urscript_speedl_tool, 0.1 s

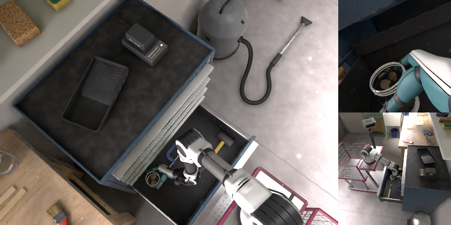R -108 1591 141, -70 56 -45, -54 0 84, 96, tips 15 -10 124, 21 101 126, 4 104 125, -12 104 121. Camera 1673, -1 95 32, 100 1 0

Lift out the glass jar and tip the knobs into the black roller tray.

speedl(in_tool([0.000, 0.000, -0.001, 0.00, 0.00, 0.00]), a=5)
rq_move(22)
set_thumb([0.000, 0.038, 0.002])
set_index([0.000, 0.000, 0.000])
set_middle([0.000, -0.029, 0.000])
set_ring([0.000, -0.025, 0.000])
